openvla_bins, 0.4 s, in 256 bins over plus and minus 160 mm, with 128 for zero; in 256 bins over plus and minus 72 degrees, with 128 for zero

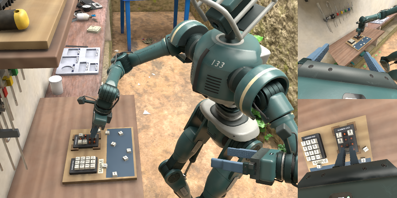R -225 137 1197, -36 77 53, -10 -60 80, 14. L 187 143 726, -84 -5 53, 54 -6 84, 110. Base. Camera 900, 3 -80 -60

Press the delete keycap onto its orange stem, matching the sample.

128 136 133 128 128 128 21 128 128 128 128 128 128 255 128 128 128
